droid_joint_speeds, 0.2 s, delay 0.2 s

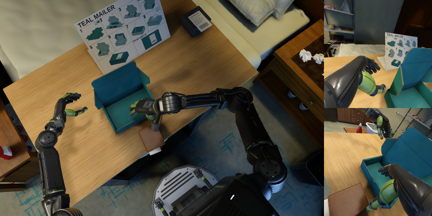R joints 65 30 -63 106 56 -73 41, 492 -16 119, -9 16 -98, 86 50 0, 96, tips 15 -12 123, 21 106 124, 4 106 125, -13 106 122, -28 104 102. L joints 81 38 -84 55 135 -36 -2, 692 170 168, 2 -77 -64, -99 8 -13, 47, tips 15 -16 125, 21 -78 126, 4 -78 126, -13 -79 122, -27 -81 109. Torso joints 359. Base. Camera 225 81 1125, 25 -18 -95, -58 -81 1

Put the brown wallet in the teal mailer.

[0.01, 0.06, -0.08, 0.21, 0.02, 0.10, -0.47, 0.00, 0.000, 0.000, 0.000, 0.000, 0.000, 0.000, 0.000, 0.000, 0.000, 0.000, 0.000, 0.000, 0.000, 0.000, 0.000, 0.00, 0.00, 0.00, 0.00, 0.00, 0.00, 0.00, 0.51, 0.000, 0.000, 0.000, 0.000, 0.000, 0.000, 0.000, 0.000, 0.000, 0.000, 0.000, 0.000, 0.000, 0.000, 0.000, 0.000, 0.000, 0.000, 0.00]
